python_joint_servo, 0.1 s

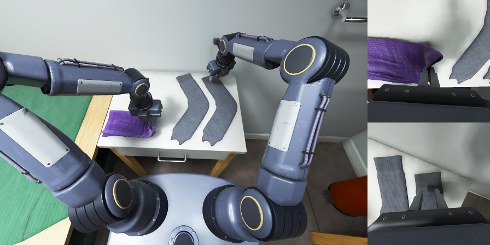R joints -6 52 6 70 -27 50 -5, 638 -117 851, 23 10 -97, 46 -89 1, 30. L joints 19 27 35 120 -42 50 43, 375 153 851, -1 -6 -100, -4 -100 6, 4. Torso joints 448. Base. Head 3 60. Camera 40 4 1444, 49 3 -87, 5 -100 0
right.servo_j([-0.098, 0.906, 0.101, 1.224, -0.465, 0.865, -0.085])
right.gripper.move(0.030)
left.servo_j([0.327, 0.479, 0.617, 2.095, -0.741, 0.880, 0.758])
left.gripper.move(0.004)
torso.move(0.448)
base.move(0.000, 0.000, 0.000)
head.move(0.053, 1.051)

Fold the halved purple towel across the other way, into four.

right.servo_j([-0.098, 0.907, 0.101, 1.224, -0.465, 0.864, -0.085])
left.servo_j([0.646, 0.350, 0.759, 2.052, -0.428, 0.901, 0.328])
left.gripper.move(0.000)
